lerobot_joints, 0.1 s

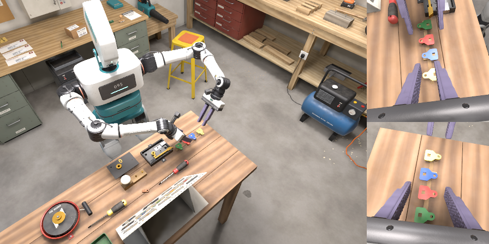R joints 90 -3 -95 65 -68 55 -36, 468 215 956, -7 57 -82, 99 12 0, 70. L joints 110 74 -113 90 -53 76 -74, 460 337 991, 6 -54 -84, -99 -11 0, 27. Torso joints 372. Base. Camera 1171 -279 2103, -53 36 -77, 56 83 0
{"right_j1.pos": 89.7, "right_j2.pos": -3.1, "right_j3.pos": -95.4, "right_j4.pos": 65.3, "right_j5.pos": -68.0, "right_j6.pos": 54.8, "right_j7.pos": -35.9, "right_grip.pos": 55, "left_j1.pos": 110.2, "left_j2.pos": 73.9, "left_j3.pos": -112.9, "left_j4.pos": 90.2, "left_j5.pos": -53.0, "left_j6.pos": 75.6, "left_j7.pos": -73.8, "left_grip.pos": 21, "t1.pos": 371.7, "forward.pos": 0.0, "left.pos": 0.0, "turn_left.pos": 0.0}

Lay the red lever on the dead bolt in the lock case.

{"right_j1.pos": 88.8, "right_j2.pos": -5.1, "right_j3.pos": -95.5, "right_j4.pos": 62.5, "right_j5.pos": -68.4, "right_j6.pos": 54.2, "right_j7.pos": -36.8, "right_grip.pos": 55, "left_j1.pos": 110.2, "left_j2.pos": 74.0, "left_j3.pos": -112.9, "left_j4.pos": 90.2, "left_j5.pos": -53.0, "left_j6.pos": 75.6, "left_j7.pos": -73.8, "left_grip.pos": 21, "t1.pos": 371.7, "forward.pos": 0.0, "left.pos": 0.0, "turn_left.pos": 0.0}
